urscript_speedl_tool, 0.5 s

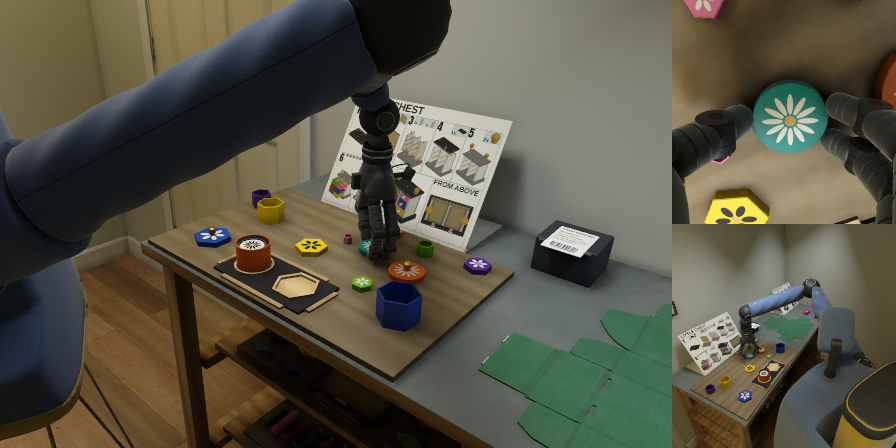R 85 505 997, 0 100 1, 30 1 -96, 54, tips 0 -35 176, 15 41 178, -15 41 178. Base. Camera 545, 1 42 91, 100 -2 0

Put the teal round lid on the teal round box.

speedl(in_tool([-0.125, -0.005, -0.085, 0.00, 0.01, 0.43]), a=5)
rq_move(171)
set_thumb([0.000, 0.002, 0.000])
set_index([0.000, 0.000, 0.000])
set_middle([0.000, 0.000, 0.000])
set_base([0.000, 0.000, 0.000])
